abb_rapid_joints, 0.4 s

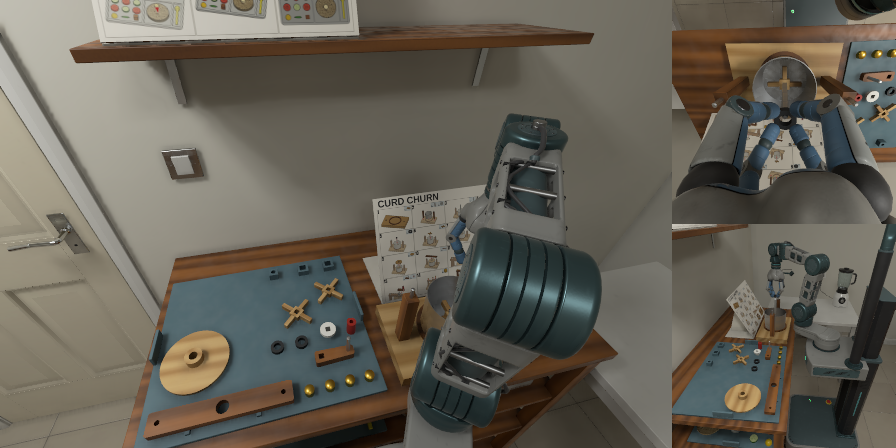R joints 32 6 -19 109 2 90 -83, 384 -236 269, 0 0 -100, 73 68 0, 26, tips 0 -21 157, 24 0 157, 0 24 158, -22 0 157. Torso joints 584. Base. Head -13 38. Camera 24 143 709, 77 -18 -62, -23 -97 0
MoveAbsJ [32.1,6.1,-19.0,109.1,1.9,89.8,-83.1], vmax, fine, tool0;
g_MoveTo 26.3;
Set_thumb [0.0,-20.9,157.2];
Set_index [23.8,0.0,157.2];
Set_middle [0.0,24.4,157.7];
Set_ring [-21.6,0.0,157.5];
Set_torso [584.4];
Set_base [0.0,0.0,0.0];
Set_head [-13.1,38.0];

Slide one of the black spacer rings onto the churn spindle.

MoveAbsJ [32.1,7.0,-19.2,111.8,-1.0,87.3,-81.1], vmax, fine, tool0;
g_MoveTo 11.7;
Set_thumb [0.0,-16.1,155.3];
Set_index [16.5,0.0,154.1];
Set_middle [0.0,15.3,153.5];
Set_ring [-14.3,0.0,154.2];
Set_head [-12.9,38.0];
